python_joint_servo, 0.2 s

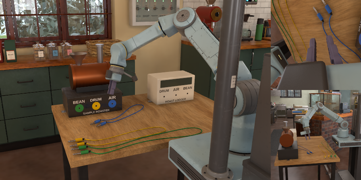R joints 1 53 45 85 -32 64 -68, 554 308 951, -21 33 -92, 98 4 -21, 23. Torso joints 528. Camera -625 671 1344, 88 -36 -30, -38 -93 0
arm.servo_j([0.016, 0.918, 0.791, 1.476, -0.553, 1.111, -1.184])
arm.gripper.move(0.023)
torso.move(0.528)

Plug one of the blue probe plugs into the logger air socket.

arm.servo_j([-0.013, 1.051, 0.852, 1.371, -0.645, 1.131, -1.483])
